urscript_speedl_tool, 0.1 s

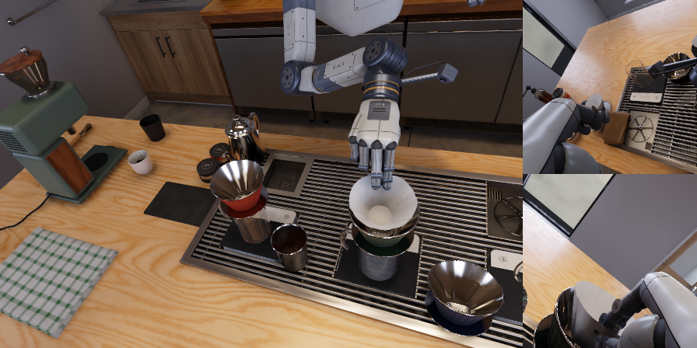R 115 474 425, -13 92 -36, -29 -38 -88, 0, tips 15 38 124, 24 50 126, 7 53 126, -10 42 58, -22 41 52. L 297 284 699, 0 100 0, -38 0 92, 96, tips 15 12 123, 21 -106 124, 4 -106 125, -13 -107 122, -28 -104 102. Camera 702, -14 69 71, 98 20 0

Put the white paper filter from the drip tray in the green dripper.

speedl(in_tool([0.000, 0.000, 0.013, 0.00, 0.00, 0.00]), a=5) # right
rq_move(255) # right
set_thumb([0.006, -0.035, 0.011]) # right
set_index([0.006, 0.012, 0.012]) # right
set_middle([0.004, 0.018, 0.005]) # right
set_ring([0.000, 0.000, 0.000]) # right
set_little([0.000, 0.000, 0.000]) # right
speedl(in_tool([0.000, 0.000, 0.000, 0.00, 0.00, 0.00]), a=5) # left
rq_move(0) # left
set_thumb([0.000, 0.000, 0.000]) # left
set_index([0.000, 0.000, 0.000]) # left
set_middle([0.000, 0.000, 0.000]) # left
set_ring([0.000, 0.000, 0.000]) # left
set_little([0.000, 0.000, 0.000]) # left
